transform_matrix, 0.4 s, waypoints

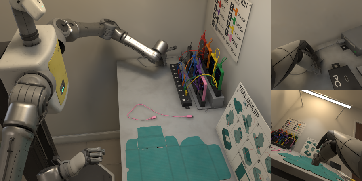R 275 -237 99, 84 31 -44, 47 -2 88, 9, tips 17 33 122, 18 68 124, 7 47 81, -11 44 71. L 667 536 9, 23 3 -97, 16 -99 0, 8, tips 17 -33 123, 18 -68 124, 7 -47 79, -11 -43 71. Base. Camera 398 -912 1025, 3 76 -65, 100 -8 -4
right matrix: -0.266 0.467 0.843 0.275 0.950 -0.020 0.311 -0.237 0.162 0.884 -0.439 0.099; gripper: 0.009; thumb: 0.017 0.033 0.122; index: 0.018 0.068 0.124; middle: 0.007 0.047 0.081; ring: -0.011 0.044 0.071
left matrix: 0.960 0.161 0.231 0.667 0.158 -0.987 0.033 0.536 0.233 0.005 -0.972 0.009; gripper: 0.008; thumb: 0.017 -0.033 0.123; index: 0.018 -0.068 0.124; middle: 0.007 -0.047 0.079; ring: -0.011 -0.043 0.071
base: 0.000 0.000 0.000

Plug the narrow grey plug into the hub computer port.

right matrix: -0.266 0.465 0.844 0.276 0.949 -0.026 0.314 -0.237 0.167 0.885 -0.434 0.099
left matrix: 0.960 0.162 0.230 0.655 0.157 -0.987 0.040 0.534 0.233 -0.002 -0.972 0.031; index: 0.018 -0.068 0.123
base: 0.000 0.000 -0.001
